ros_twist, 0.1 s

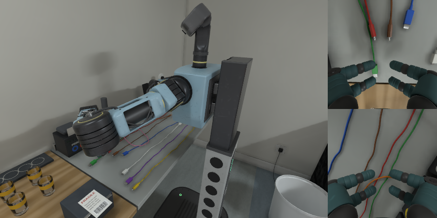R 402 -158 46, -2 7 -100, 93 37 0, 24, tips 19 -20 109, 19 20 109, -19 20 109, -19 -20 109. L 375 335 45, 0 -7 -100, -100 -2 0, 24, tips 19 20 109, 19 -20 109, -19 -20 109, -19 20 109. Base. Camera -209 734 566, 47 -79 -40, -85 -52 2

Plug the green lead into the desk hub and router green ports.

right_twist: {linear: {x: 0.000, y: 0.000, z: 0.000}, angular: {x: 0.00, y: 0.00, z: 0.00}}
right_gripper: {position: 0.024}
right_thumb: {thumb_x: 0.000, thumb_y: 0.000, thumb_z: 0.000}
right_index: {index_x: 0.000, index_y: 0.000, index_z: 0.000}
right_middle: {middle_x: 0.000, middle_y: 0.000, middle_z: 0.000}
right_ring: {ring_x: 0.000, ring_y: 0.000, ring_z: 0.000}
left_twist: {linear: {x: 0.000, y: 0.000, z: 0.000}, angular: {x: 0.00, y: 0.00, z: 0.00}}
left_gripper: {position: 0.024}
left_thumb: {thumb_x: 0.000, thumb_y: 0.000, thumb_z: 0.000}
left_index: {index_x: 0.000, index_y: 0.000, index_z: 0.000}
left_middle: {middle_x: 0.000, middle_y: 0.000, middle_z: 0.000}
left_ring: {ring_x: 0.000, ring_y: 0.000, ring_z: 0.000}
cmd_vel: {linear: {x: 0.000, y: 0.000}, angular: {z: 0.00}}
